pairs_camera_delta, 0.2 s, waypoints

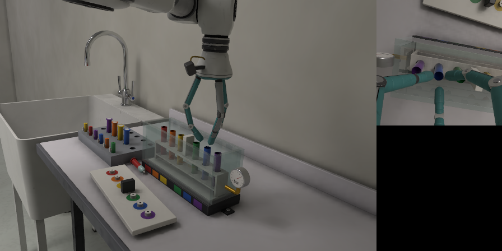R 48 29 757, -6 95 30, -31 -31 90, 21, tips 0 -17 200, 15 9 200, -14 8 200. Base. Camera 411, 5 -95 -30

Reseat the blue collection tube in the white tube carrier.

position x=+1 y=+6 z=+2 rotation rx=+0.0 ry=-0.2 rz=-0.2 grip=+1 thumb thumb_x=+0 thumb_y=+0 thumb_z=+0 index index_x=+0 index_y=+0 index_z=+0 middle middle_x=+0 middle_y=+0 middle_z=+0 | base forward=+0 left=+0 turn_left=+0.0
